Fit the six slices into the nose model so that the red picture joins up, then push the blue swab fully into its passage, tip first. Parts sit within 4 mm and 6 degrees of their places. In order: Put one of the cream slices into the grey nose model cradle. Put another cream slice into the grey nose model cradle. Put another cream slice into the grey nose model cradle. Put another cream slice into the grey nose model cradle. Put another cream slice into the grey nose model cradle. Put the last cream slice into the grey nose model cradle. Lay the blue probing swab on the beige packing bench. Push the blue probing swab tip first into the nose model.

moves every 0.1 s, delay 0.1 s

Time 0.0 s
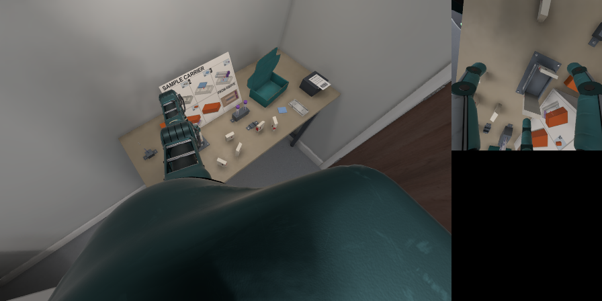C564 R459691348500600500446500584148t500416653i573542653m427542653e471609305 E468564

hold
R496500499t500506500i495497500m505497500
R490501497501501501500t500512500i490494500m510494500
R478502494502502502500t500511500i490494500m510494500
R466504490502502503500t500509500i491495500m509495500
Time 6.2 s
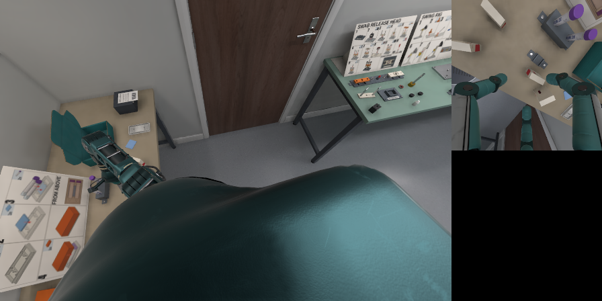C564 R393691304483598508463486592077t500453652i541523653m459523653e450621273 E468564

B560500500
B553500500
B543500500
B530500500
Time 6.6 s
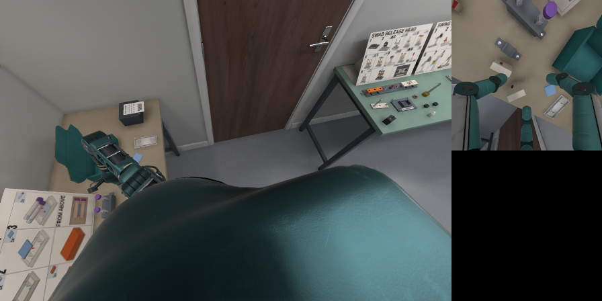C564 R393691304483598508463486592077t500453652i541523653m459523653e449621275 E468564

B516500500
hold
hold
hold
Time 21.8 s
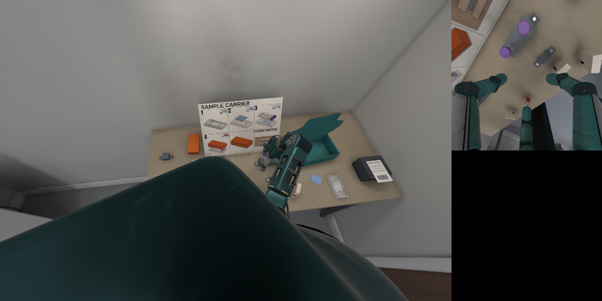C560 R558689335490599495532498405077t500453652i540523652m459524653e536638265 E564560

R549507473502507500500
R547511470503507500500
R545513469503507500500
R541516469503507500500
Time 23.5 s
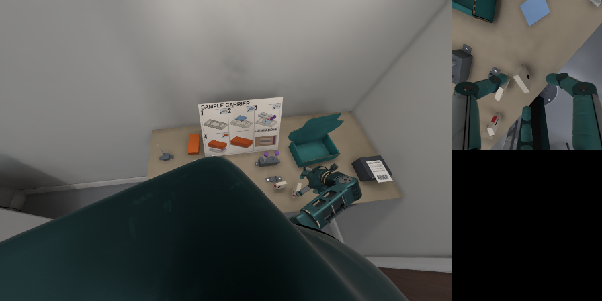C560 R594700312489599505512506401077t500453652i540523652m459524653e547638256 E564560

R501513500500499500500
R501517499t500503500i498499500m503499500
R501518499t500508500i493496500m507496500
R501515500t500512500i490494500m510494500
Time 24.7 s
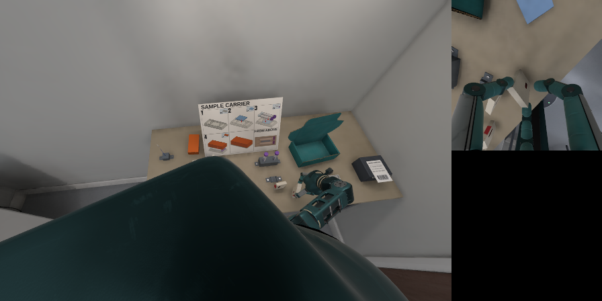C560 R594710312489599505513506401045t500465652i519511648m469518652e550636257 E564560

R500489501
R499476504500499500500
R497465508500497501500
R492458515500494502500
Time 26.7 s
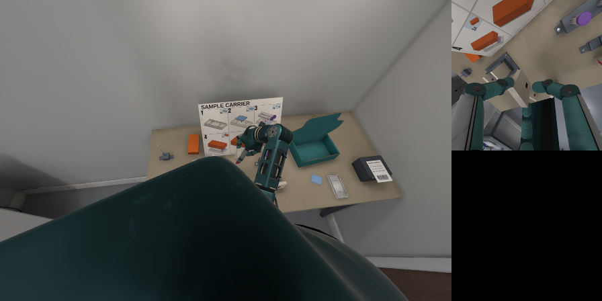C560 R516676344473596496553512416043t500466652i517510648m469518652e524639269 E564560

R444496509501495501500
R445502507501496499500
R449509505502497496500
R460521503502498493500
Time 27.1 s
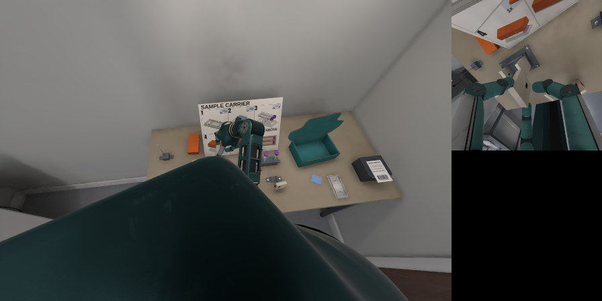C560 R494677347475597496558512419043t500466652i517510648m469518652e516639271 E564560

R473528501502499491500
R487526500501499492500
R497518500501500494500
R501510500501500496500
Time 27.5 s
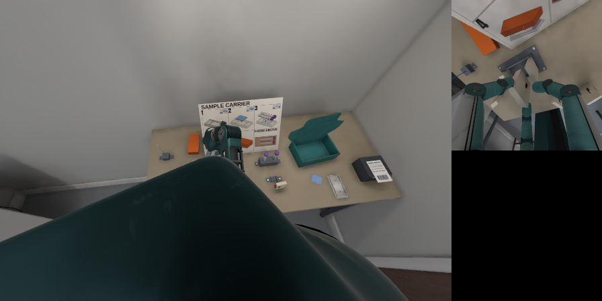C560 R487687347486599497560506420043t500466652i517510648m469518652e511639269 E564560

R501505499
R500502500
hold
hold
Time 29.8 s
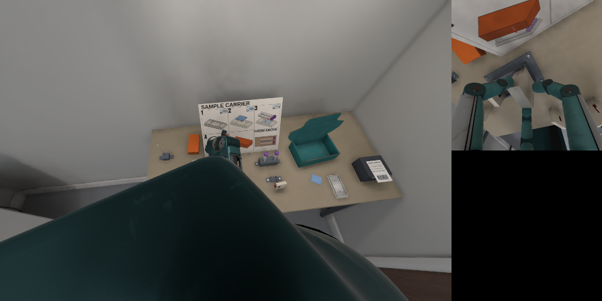C560 R489703348489599499562506422045t500465652i517510648m468519652e512640269 E564560

Rt500498500i502501500m499501500
Rt500498500i503502500m498501500
Rt500495500i508505502m495503500
Rt500495500i514508503m495503500
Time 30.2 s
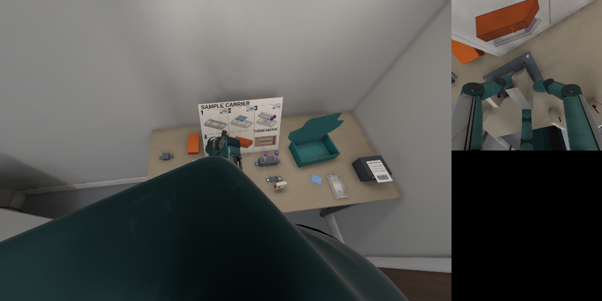C560 R489703348489599498562506422050t500462653i519511648m466520653e512639269 E564560

Rt500497500i514508504m497502500
Rm501500500
Rt500499500i507504501m501499500
hold
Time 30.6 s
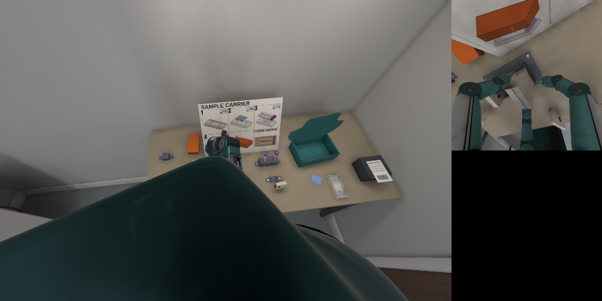C560 R489703348489599498562506422066t500458653i534520652m463521653e512639269 E564560

hold
Ri501501500
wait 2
R500496499
R501490499t500497500i503502501m498501500
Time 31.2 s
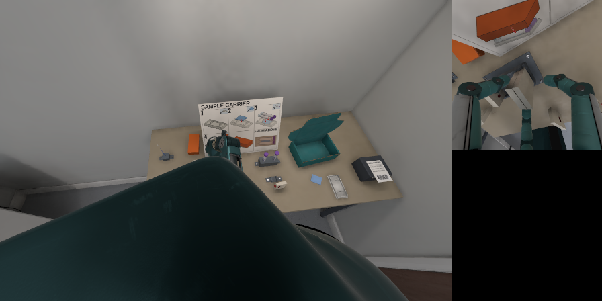C560 R489703347489599498562506422068t500458653i536521652m463521653e512640269 E564560

R504483498501497500500t500495500i505503501m496502500
R509477497502494499500
R517477492502490498500
R525480488502486497500
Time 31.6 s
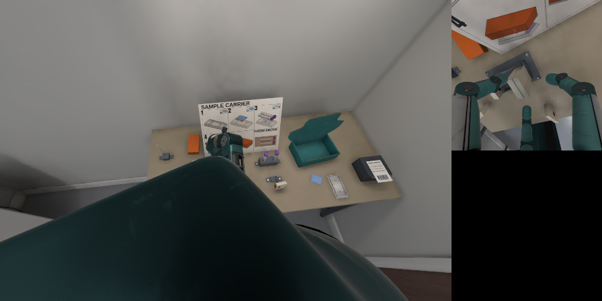C560 R493694346490600500568507427077t500453653i541523653m460523652e513640267 E564560

R530487482502483496500
R531493477502482495500
R529500472500481495500
R526502470499481494500
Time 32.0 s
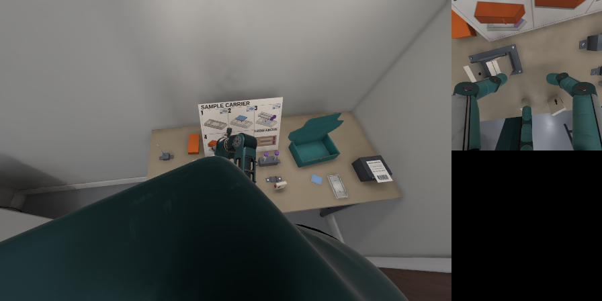C560 R505691337497600502585504447077t500453653i541524653m460523652e517643261 E564560

R524504468498482493500
R523504466498482493500
R522505465497482493500
R520507464497483493500
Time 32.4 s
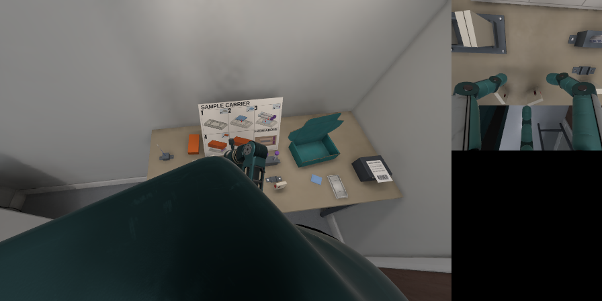C560 R516692323506600500596494471077t500453653i541524653m460523652e518645254 E564560

R519510463496483493500
R517513464496483493500
R516515467496483493500
R513516470496485494500
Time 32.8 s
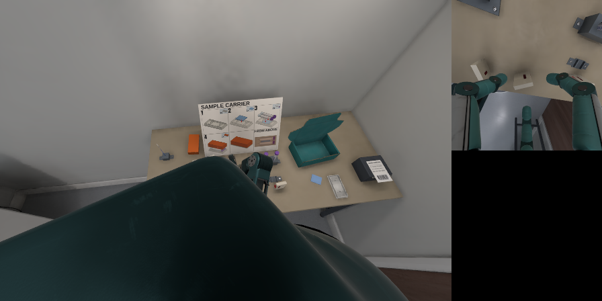C560 R523697308516599499599484496077t500453653i541524653m460523652e517647245 E564560

R510513479497489496500
R506508488498493497500
R503504494
R501502497499499499500
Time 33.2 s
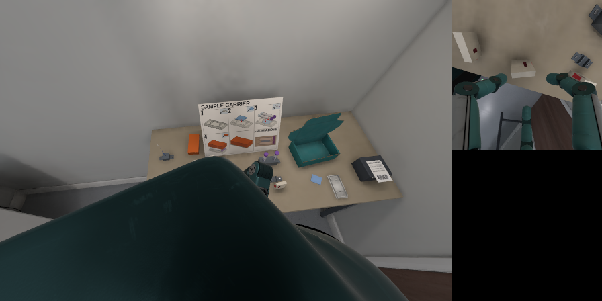C560 R526701302521598498598480508077t500453653i541524653m460523652e516647241 E564560

hold
hold
R500500500
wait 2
R500504500
R500508500
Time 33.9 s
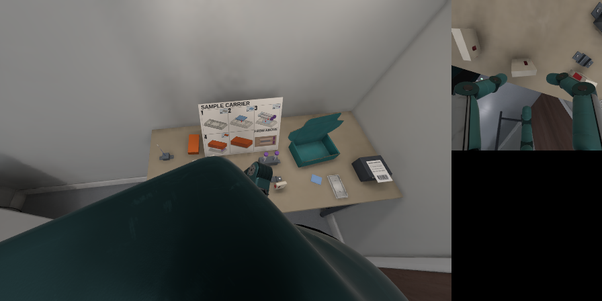C560 R527702301521598497597479508077t500453653i541524653m460523652e516647240 E564560

R500513499
R500516499500499500500t500503500i497498500m502499500
R500517500t500509500i492496500m507496500
R500515500t500512500i489494500m510494500
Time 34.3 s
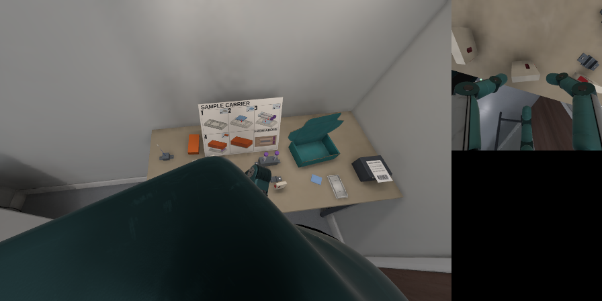C560 R527708301521598497597479509072t500456653i539522653m461522653e516647240 E564560

R500512500t500512500i489494500m510494500
R500508500t500502499i496498499m503498499
R500504500t500505498i492495497m506496498
Rt500509497i487492495m510494496
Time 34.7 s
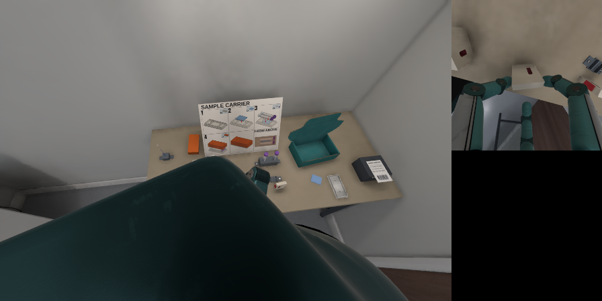C560 R527712301521598497597479509056t500463652i532519653m470517652e516647240 E564560

Rt500511497i486492495m512493496
Rt500512497i486492495
R500499500i486492496
R500495500m502499500
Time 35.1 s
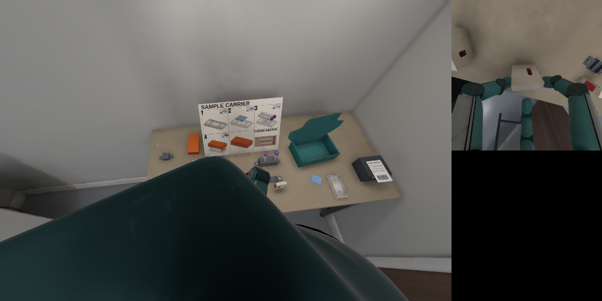C560 R527712301521598497597479509046t500464652i531518652m481511648e516647240 E564560

R500489501
R498481505502498499500
R496475509504495499500
R493474516507491498500
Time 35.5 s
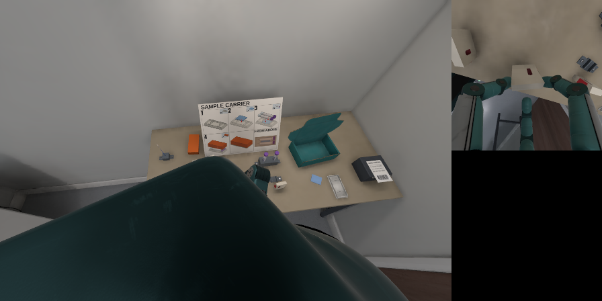C560 R526704303522598501597478512045t500465652i531518652m482510648e516647240 E564560

R491475522510488497500
R490476524511485496500
R490477525511484496500
R489479525511484496500
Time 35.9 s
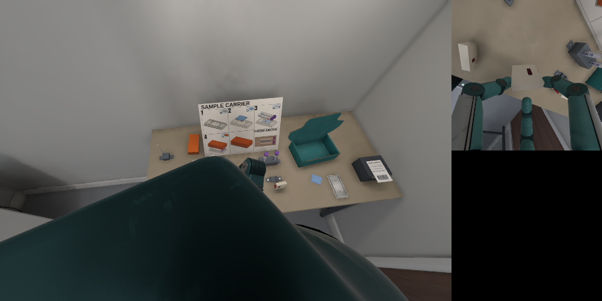C560 R522695312525595518593472525045t500465652i531518652m482510648e516647241 E564560

R488481524511484497500
R488482523510484497500
R488482523510484496500
R488484522510483496500
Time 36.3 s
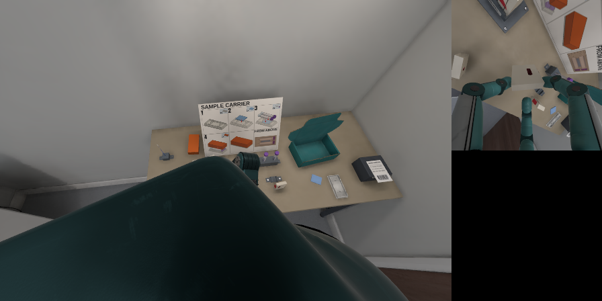C560 R517686324522589540582461542045t500464652i531518652m482510648e515647245 E564560

R488485521509483496500
R488486521508483496500
R488488521508483495500
R488490520508483495500
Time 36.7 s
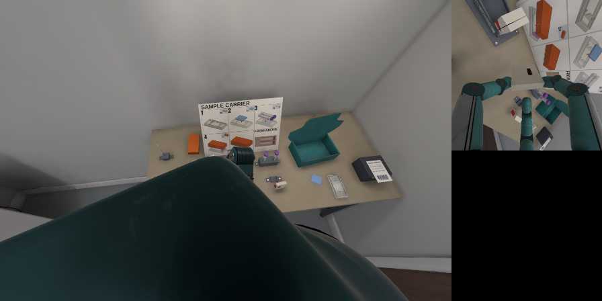C560 R511680333516582555566450556045t500464652i531518652m482510648e514646249 E564560

R488491519507483495500
R487492518507482495500
R488493517506482495500
R488494516506482495500
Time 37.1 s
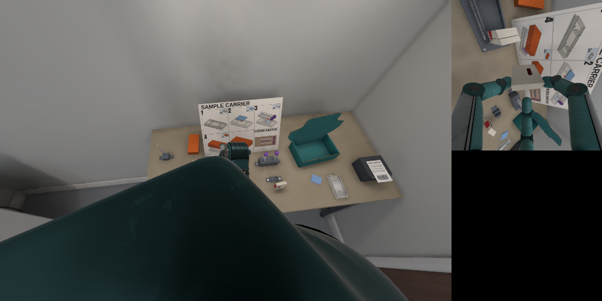C560 R506677340507576565549441564045t500464652i531518652m482510648e514645251 E564560

R488496515505482495500
R488498514505482494500
R488498514505482494500
R488499512504482494500
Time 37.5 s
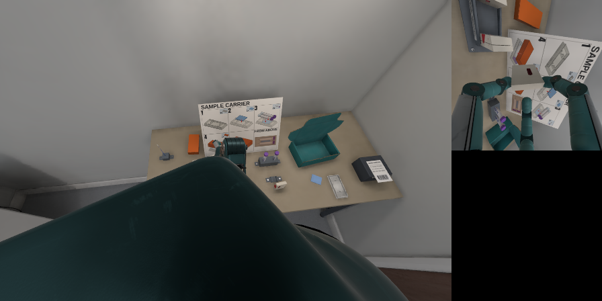C560 R500675348494570571523432569045t500464652i531518652m482510648e513644256 E564560

R488500511504482494500
R488501511504482494500
R489502510503482494500
R489502508503482494500
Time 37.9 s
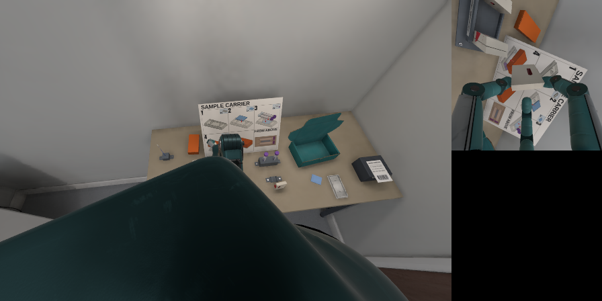C560 R495676352480567571499427568045t500464652i531518652m482510648e512643260 E564560

R490502507503482494500
R490502506503482494500
R490502506503482494500
R489503506503482494500
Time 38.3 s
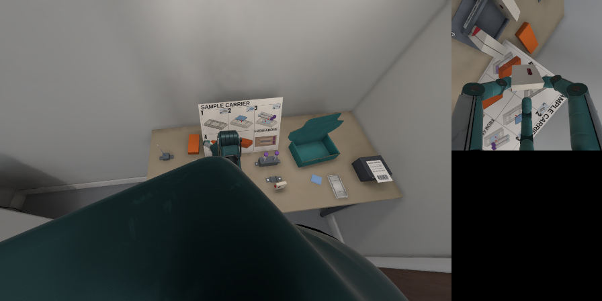C560 R490677355468566567475425562045t500464652i531518652m482510648e511642263 E564560

R490503505503482493500
R490502504502482493500
R491502503502482494500
R491503502503482494500
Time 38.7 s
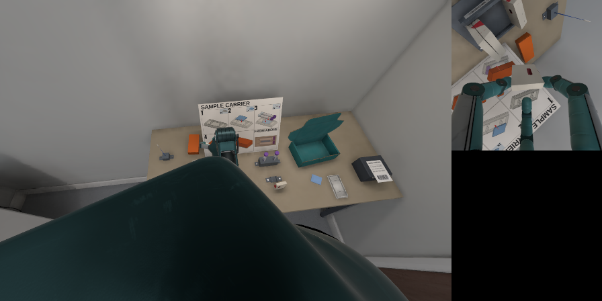C560 R485678356457568560453427549045t500464652i531518652m482510648e510641267 E564560

R492503502503482494500
R492502501502482493500
R492503501502482493500i486491496
R492503500503482494500i486491496
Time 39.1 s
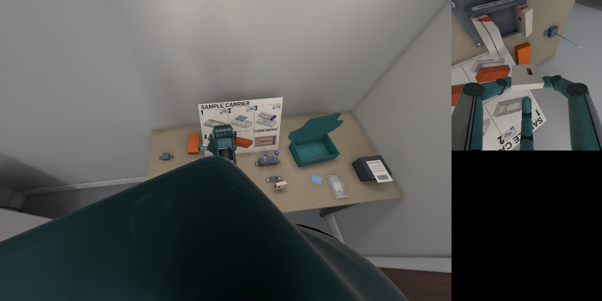C560 R482680357449570550435431531045t500464652i531518652m482510648e509639270 E564560

R493503500502482494500i487491496
R494502499502482493500i487491495
R494502499502482493500i487491495
R494503498502482493500i487491495
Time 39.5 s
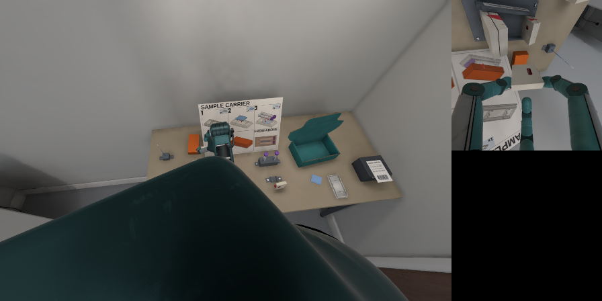C560 R479681356444574537423437510045t500464652i531518652m482510648e508638272 E564560

R494503498502482493500i487491496
R495503497502482493500i487491496
R495502497502482493500i487491496
R496503497502482493500i487491496
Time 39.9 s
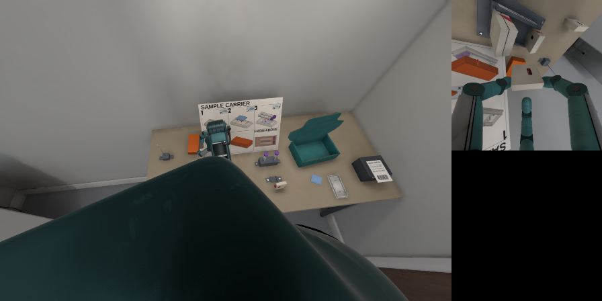C560 R476682355444579524418445487045t500464652i531518652m482510648e507637274 E564560

R496503497501482493500i487491496
R496503496501482492500i487490496
R496503496501482492500i487490496
R496503495501482492500t500512497i487490495
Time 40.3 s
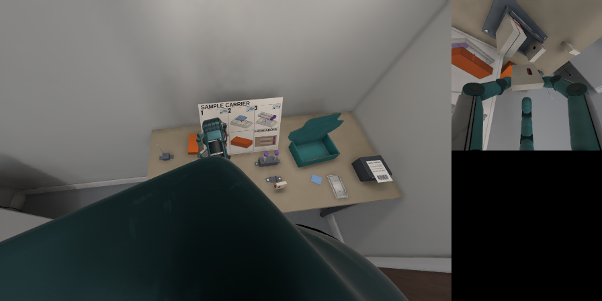C560 R475684353448585511418455464045t500464652i531518652m482510648e505635276 E564560

R497503495501483493500i487490495
R498503495501483492500i487490495
R498503496501482492500i487490496
R498503496501482492500i487490496
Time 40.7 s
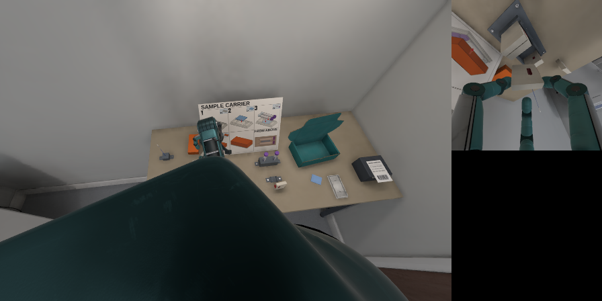C560 R474686351457590500426464443045t500464652i531518652m482510648e503634277 E564560

R498504495501483492500i487490496
R498504495501483492500i487490495
R499504495501482492500i487490495
R499504495501482491500i487490495
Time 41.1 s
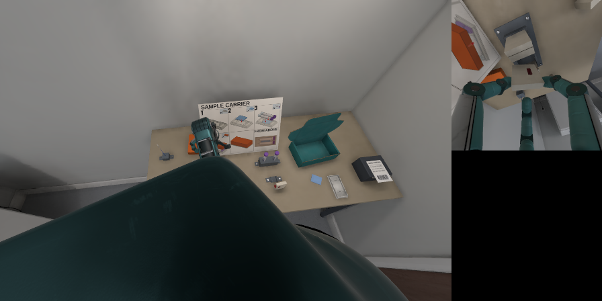C560 R474687348469595491439473425045t500465652i531518652m482510648e501634278 E564560

R499505495501483491500i487490495
R500505496501484492500i487490495
R500504495501485493500i487490496
R500503496501489494500i487490496
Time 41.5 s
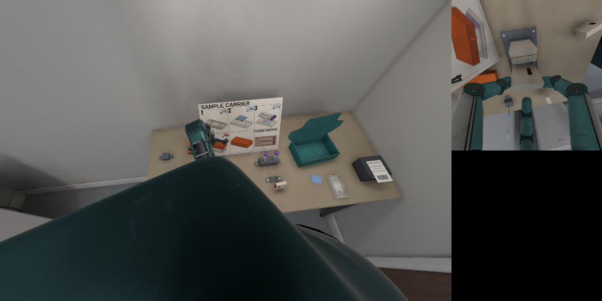C560 R474689346483598487456480412045t500464652i531518652m482510648e499634277 E564560

R500502498501493496500i487490496
R500501499i487490495
R500501499500498500500i487490495
R500500500500499500500i487490495
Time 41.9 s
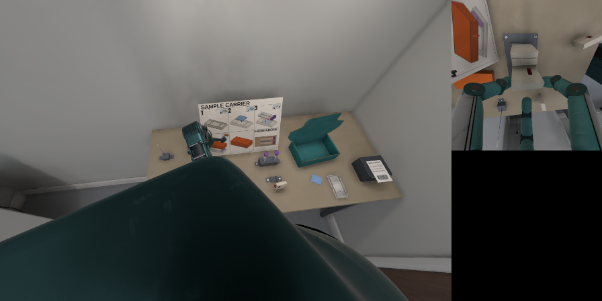C560 R474690346487598486462483409045t500465652i531518652m482510648e498634276 E564560

Ri487490495
Ri487490496
Ri487490496
Ri487490496
Ri487490495
R500501500i487489495
R501505500i487489495
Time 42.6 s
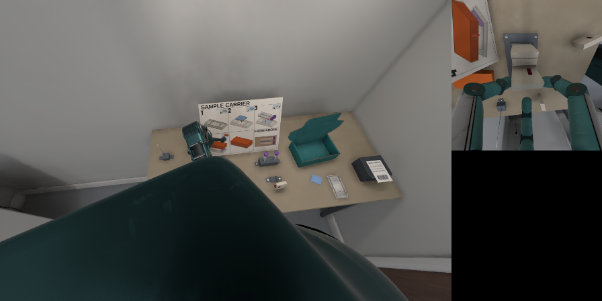C560 R474690346488598486462483409045t500465652i531518652m482510648e498634276 E564560

R501510500499500499500i487490495
R502516500i487490495
R501519500499500499500i487490495
R502520499i487490496
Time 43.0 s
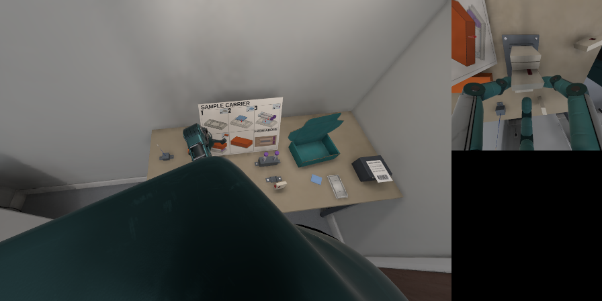C560 R475697346489598485462482409045t500465652i531518652m482510648e498634277 E564560

R501517500i487490496
R501514500i487489496
R501510500500500500500i487489495
R502507500i487489495
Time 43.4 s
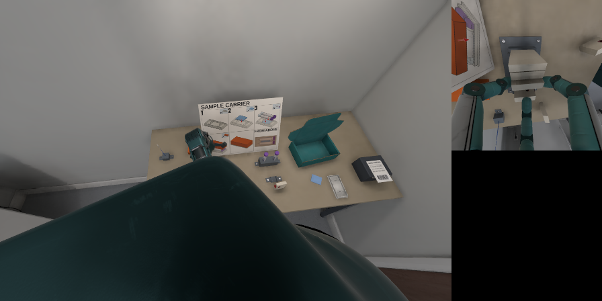C560 R475703346489598484462481409045t500465652i531518653m482510648e498633278 E564560

R502505500i487489495
R502503500i487489495
Ri487489495
Ri487489495
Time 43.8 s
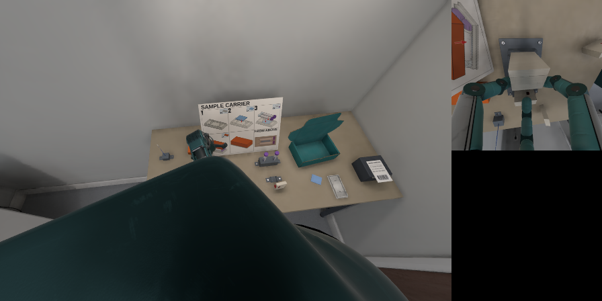C560 R476704346489598485462482409045t500465652i531518653m482510648e498633278 E564560

R501500499i487489495
Ri487489495
Ri487489495
Rt500509498i491492497
Rt500503499i497497499
Rt500499500i501500500
Rt500499500i501501500m499501500
Rt500498500i501501500m498501500
Rt500498500i502501500m497502500
Rt500495500i505503500m492505501
R500500500t500494500i504502500m487507503
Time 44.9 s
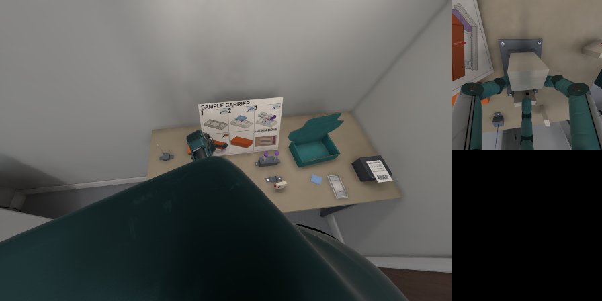C560 R476704346489598485462482409053t500460652i534520653m479512649e498633278 E564560

Rt500497500i502501500m487507503
Rt500501500m491505503
Rt500502500m495503502
Rm497502501
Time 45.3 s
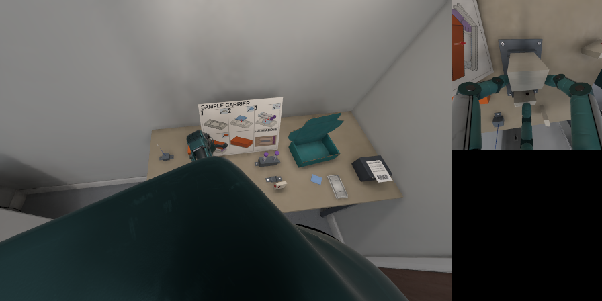C560 R476704346489598485462482409065t500458652i536521653m466520652e498633278 E564560

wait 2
R500496500
R501490500t500497500i502501500m497502500
R506482502500503500500t500494500i505503500m494503500
R513476504500506500500
